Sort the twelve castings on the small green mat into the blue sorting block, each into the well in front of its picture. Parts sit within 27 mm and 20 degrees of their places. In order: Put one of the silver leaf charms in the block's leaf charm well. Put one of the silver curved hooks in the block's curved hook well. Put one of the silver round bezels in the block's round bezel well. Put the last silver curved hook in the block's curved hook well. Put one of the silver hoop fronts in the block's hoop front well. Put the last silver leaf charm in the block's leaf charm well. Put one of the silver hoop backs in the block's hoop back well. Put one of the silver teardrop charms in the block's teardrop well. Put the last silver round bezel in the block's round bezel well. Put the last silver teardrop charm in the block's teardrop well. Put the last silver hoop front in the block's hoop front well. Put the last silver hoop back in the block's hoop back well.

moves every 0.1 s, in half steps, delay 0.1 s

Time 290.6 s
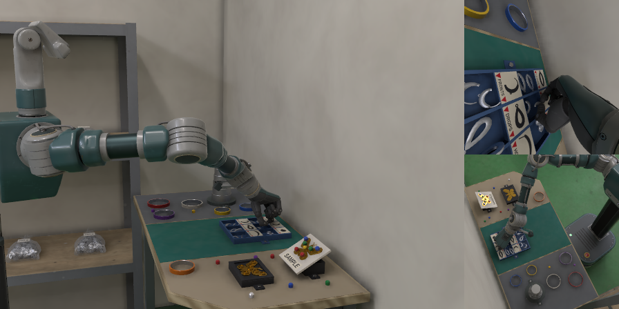C513 R531641618528594480558500581000t517537607i519555608m507544568r490541561l478540555e471557541

R490468497507496498500t500494501i499507500m500500502r500500502l500500502e498502468
R482460491524490496500t500490500i499512500m500499503e493506432
R469460483541484492500t500491499i499510500m500499503r500500502e486516399
R448464470546480492500t500494499m499500504r500500502l500500502
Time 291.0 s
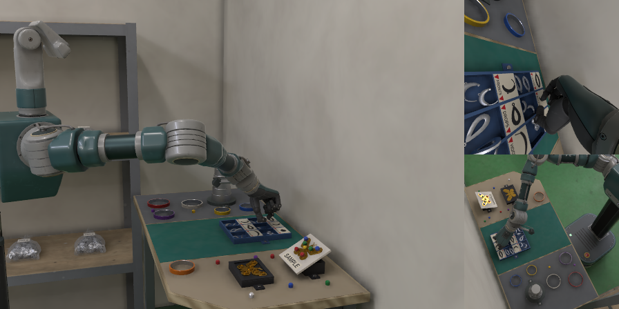C513 R529636618530595488555494583008t517531607i518563608m507543570r490541563l478540557e471557534

R431468463543476495500r500500502
R424476461540474505500m500501502r500500502
R427486462540474515500l501499501
R434494468535478518500r500499501
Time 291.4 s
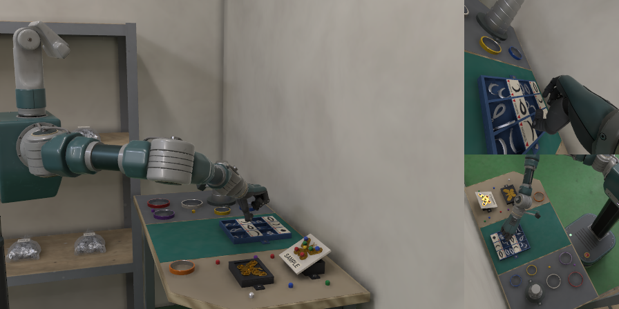C513 R517629612531593521541467585016t517525606i517569608m506543574r490541565l478540559e465563510

R445500473529482514500
R465502484516490509500
hold
hold
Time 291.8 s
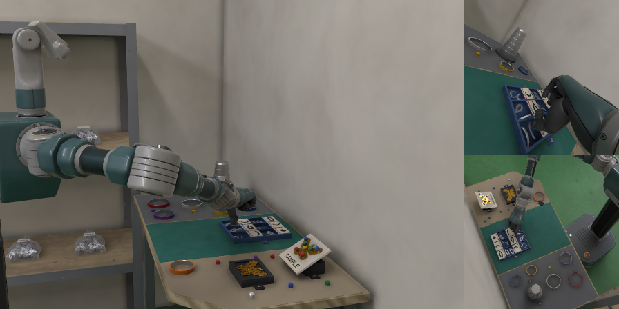C513 R506628607519588543535453581016t517525606i517569608m506544574r490540566l479539559e459564498

R497502503500500500500
hold
hold
Ri500501500
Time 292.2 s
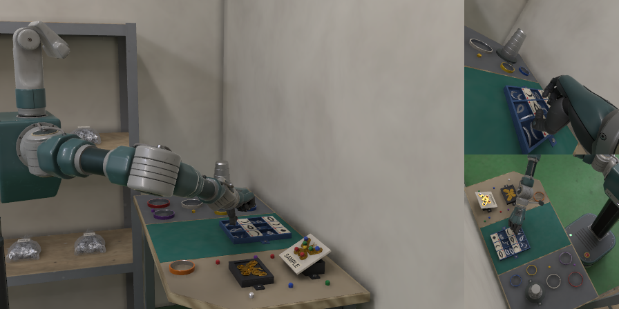C513 R506628607518588543535453581016t517525606i517569608m506544574r490540566l479539559e459564499

Rt513506503i499508503m499500505r500500501
Rt535522501i500534509m498510532r499500517l500498505
Rt546542490i504558500m497553551r496527549l497507529
Rt535555475i507556489m498597528r492579546l488542544
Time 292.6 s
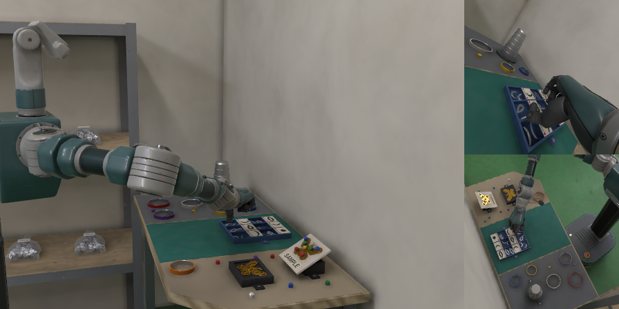C513 R506628607518588543535453581017t542537610i516592617m505547597r490539578l479538563e459564499

Rt508556467i509538481m500596492r493598514l479577523
Rt489540475i507516487r496574482l482570498
Rt488521486i503504496m501512491r501522488l494537486
Rt493504499i498491509m500492507r501503497l500513490
